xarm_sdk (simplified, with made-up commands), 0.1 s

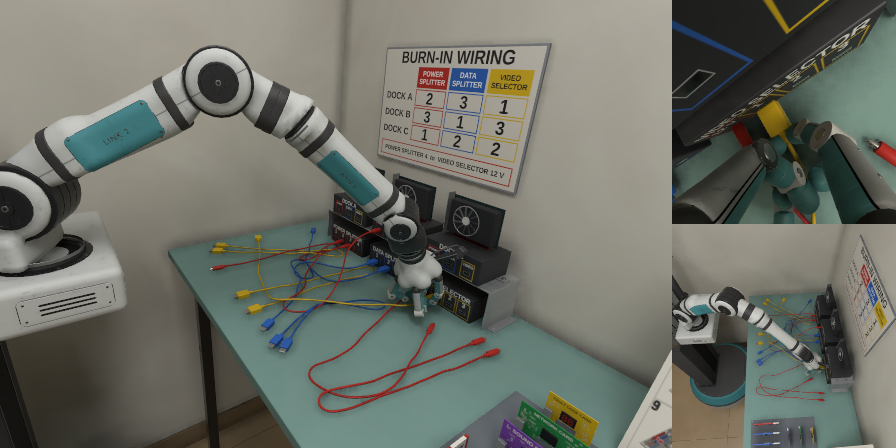R 760 -255 826, 48 0 -88, -88 0 -48, 38, tips 0 28 100, 9 5 146, 16 22 108, -16 22 108, -9 4 145. Base. Camera 112 -751 1305, 56 75 -36, 81 -58 6
arm.set_servo_cartesian([759.6, -254.9, 825.5, -151.3, -0.1, -89.7])
arm.set_gripper_position(206)
arm.move_thumb(0.0, 27.7, 100.5)
arm.move_index(8.5, 4.7, 145.8)
arm.move_middle(15.8, 22.1, 108.2)
arm.move_ring(-15.7, 21.6, 107.9)
arm.move_little(-9.1, 4.4, 145.0)
base.move(0.0, 0.0, 0.0)

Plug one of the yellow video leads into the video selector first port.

arm.set_servo_cartesian([770.2, -254.0, 828.2, -150.8, -0.3, -89.7])
arm.set_gripper_position(209)
arm.move_thumb(0.0, 28.5, 100.0)
arm.move_index(-3.0, -0.1, 140.9)
arm.move_middle(15.7, 22.1, 108.2)
arm.move_ring(-16.0, 21.8, 108.1)
arm.move_little(5.5, -5.7, 137.4)
